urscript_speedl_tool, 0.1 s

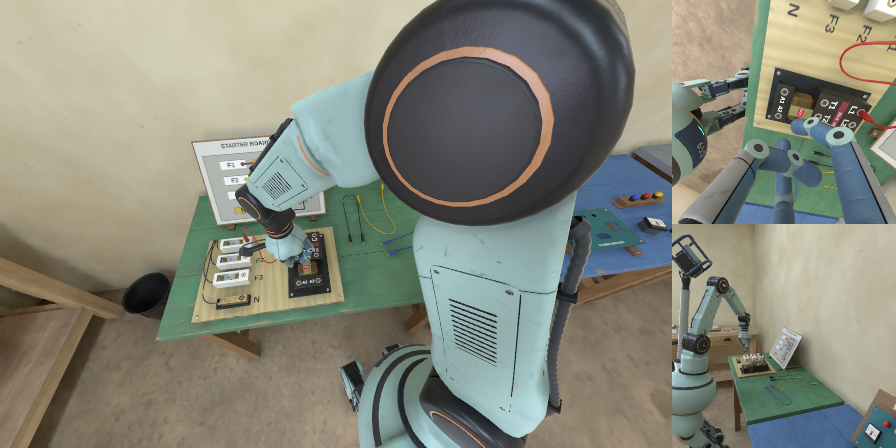R -109 541 279, 8 100 -2, 13 1 99, 26, tips 0 28 103, 15 9 146, -15 8 146. Base. Head -20 53. Camera 718, 0 80 60, 100 0 0

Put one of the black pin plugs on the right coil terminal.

speedl(in_tool([-0.159, 0.109, 0.057, 0.52, 0.01, -0.15]), a=5)
rq_move(208)
set_thumb([0.000, 0.000, 0.000])
set_index([0.000, 0.000, 0.000])
set_middle([0.000, 0.000, 0.000])
set_base([0.000, 0.000, 0.00])
set_head([0.00, 0.00])
